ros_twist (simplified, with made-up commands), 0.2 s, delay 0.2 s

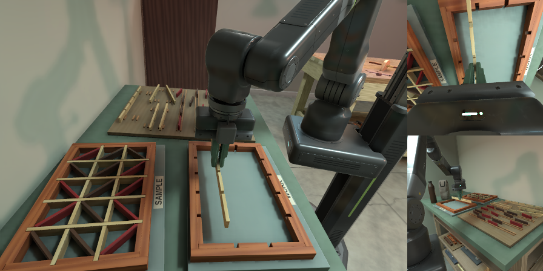R 409 417 71, 1 -3 -100, -96 -26 0, 5. Camera 388 796 368, 13 -84 -53, -98 -20 8

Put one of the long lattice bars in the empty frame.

twist: {linear: {x: -0.015, y: 0.017, z: -0.010}, angular: {x: 0.00, y: 0.00, z: 0.00}}
gripper: {position: 0.000}
